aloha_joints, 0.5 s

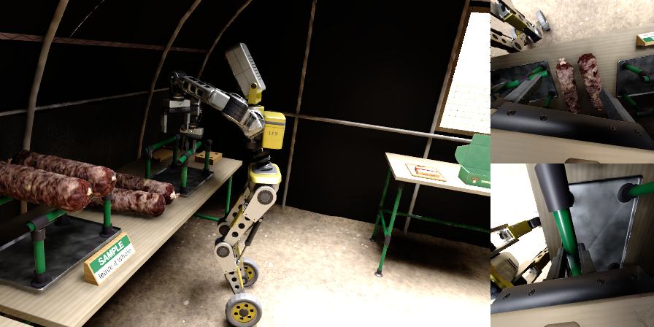R joints 109 4 -105 100 -73 74 10, 344 57 211, 0 0 -100, 99 -14 0, 24. L joints 145 65 -122 101 115 -105 -7, 382 349 388, 0 0 -100, 64 77 0, 110. Torso joints 410. Base. Camera 146 1844 732, -5 -95 -30, -99 2 11
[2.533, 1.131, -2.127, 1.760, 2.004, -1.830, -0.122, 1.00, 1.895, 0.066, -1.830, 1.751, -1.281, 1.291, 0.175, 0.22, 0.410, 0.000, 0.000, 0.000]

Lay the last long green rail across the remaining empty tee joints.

[2.533, 1.131, -2.127, 1.760, 2.004, -1.830, -0.122, 1.00, 1.909, 0.052, -1.831, 1.773, -1.275, 1.274, 0.318, 0.13, 0.410, 0.000, 0.000, 0.000]
